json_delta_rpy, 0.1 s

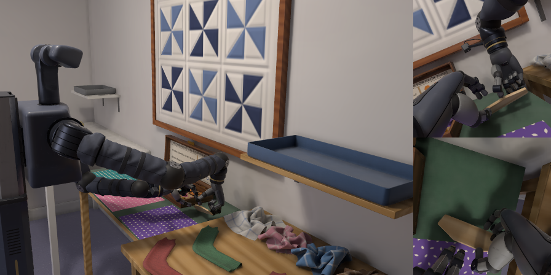R 581 -186 44, -64 30 -71, 64 -30 -71, 26, tips 16 19 107, 17 75 108, 6 45 62, -11 43 56, -22 42 51. L 556 -139 76, 64 -30 -71, -75 -7 -66, 26, tips 15 -26 124, 23 -67 125, 7 -67 125, -10 -40 66, -21 -39 60. Base. Camera -215 -1473 705, 52 82 -23, 85 -53 1

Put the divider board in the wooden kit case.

{"right": {"grip": 0.11}, "left": {"position": {"x": 2.9, "y": -1.4, "z": -4.6}}}
